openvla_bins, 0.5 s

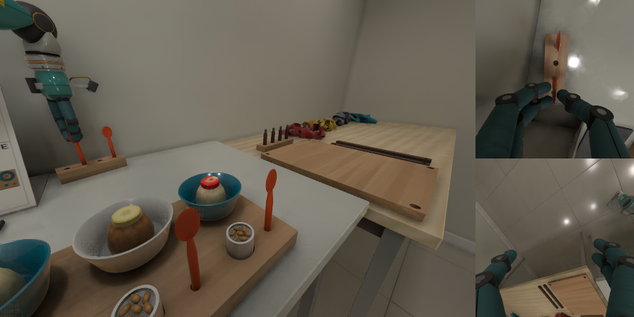R 529 -76 -144, 23 85 48, -96 29 -6, 112, tips 0 -65 145, 12 64 147, -12 63 147. L -426 -62 441, 1 93 38, 78 23 -58, 6, tips 0 12 146, 12 -13 146, -12 -10 147. Base. Head 19 22. Camera 222, 0 -93 -37

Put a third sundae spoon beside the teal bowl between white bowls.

128 128 128 128 128 128 228 128 128 128 128 128 128 128 128 128 128 126 127 128 128 128 1 128 124 127 128 131 128 128 131 127 128 128 128 128 128
